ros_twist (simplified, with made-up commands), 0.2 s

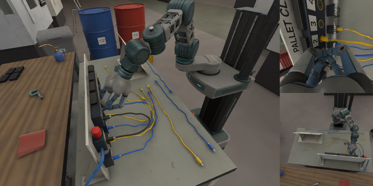R 735 204 218, 58 0 -82, -58 70 -41, 5, tips 0 -9 157, 15 0 155, 0 16 155, -8 0 158. Base. Camera 693 653 632, -18 -74 -65, -96 28 -6

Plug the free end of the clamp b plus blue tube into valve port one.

twist: {linear: {x: 0.019, y: -0.001, z: 0.001}, angular: {x: 0.00, y: 0.00, z: 0.00}}
gripper: {position: 0.000}
thumb: {thumb_x: 0.000, thumb_y: 0.000, thumb_z: 0.000}
index: {index_x: 0.000, index_y: 0.000, index_z: 0.000}
middle: {middle_x: 0.000, middle_y: 0.000, middle_z: 0.000}
ring: {ring_x: 0.000, ring_y: 0.000, ring_z: 0.000}
cmd_vel: {linear: {x: 0.000, y: 0.000}, angular: {z: 0.00}}
